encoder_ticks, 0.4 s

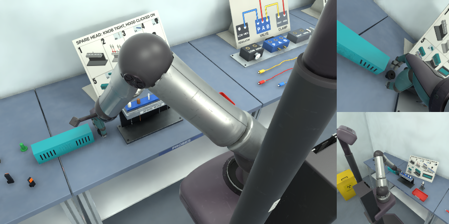R joints -54 48 -26 102 -48 5 87, 537 269 894, 0 0 -100, 100 2 0, 43, tips 15 18 124, 24 76 126, 6 76 125, -10 41 63, -22 40 57. Torso joints 728. Base. Camera -160 380 1657, 61 -35 -71, -49 -87 1
1430,2592,1756,3206,1504,2110,3041,43,15,18,124,24,76,126,6,76,125,-10,41,63,-22,40,57,728,0,0,2048

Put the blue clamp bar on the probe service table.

1457,2549,1791,3211,1502,2145,3011,43,15,18,124,24,76,126,6,76,125,-10,41,65,-21,40,58,728,0,0,2048
